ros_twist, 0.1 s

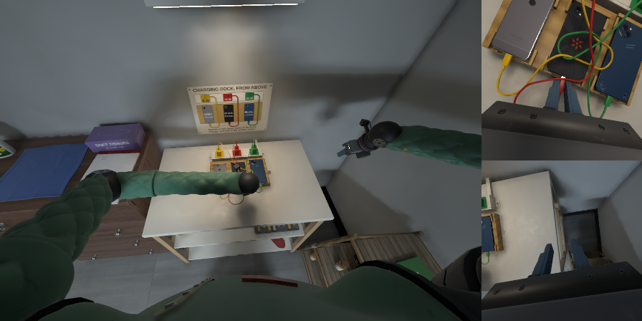R 609 -531 1027, 41 3 -91, 8 -100 0, 34. L 594 -64 846, 46 8 -89, 17 -99 0, 11. Base. Head -6 50. Camera 138 -14 1611, 63 -6 -77, -10 -99 0

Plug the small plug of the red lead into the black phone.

right_twist: {linear: {x: 0.000, y: 0.000, z: 0.000}, angular: {x: 0.00, y: 0.00, z: 0.00}}
right_gripper: {position: 0.034}
left_twist: {linear: {x: 0.002, y: -0.009, z: -0.006}, angular: {x: 0.00, y: 0.00, z: 0.00}}
left_gripper: {position: 0.002}
cmd_vel: {linear: {x: 0.000, y: 0.000}, angular: {z: 0.00}}
head: {pan: 0.00, tilt: 0.00}
